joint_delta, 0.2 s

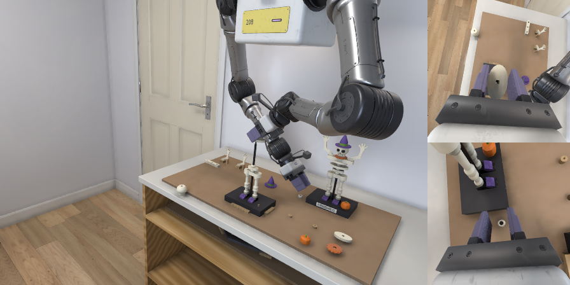R joints -20 12 -78 71 20 -17 129, -124 90 866, -18 68 -71, 97 26 0, 33. L joints 31 35 -123 130 -25 -53 -126, 89 17 1082, 18 -69 -70, -97 -25 1, 37. Torso joints 765. Base. Camera 757 718 1366, -54 -78 -32, -83 56 5

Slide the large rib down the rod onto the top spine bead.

L497499501490496508504490
